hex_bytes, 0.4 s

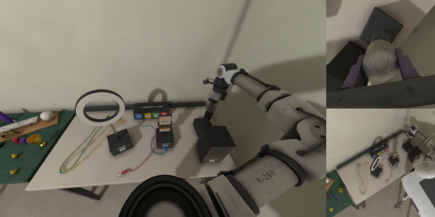R 292 446 472, 1 100 0, 63 0 78, 51. Base. Camera 684, 0 70 72, 100 0 0

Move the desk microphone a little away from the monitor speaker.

7FC7FD73F800800800A18800800800
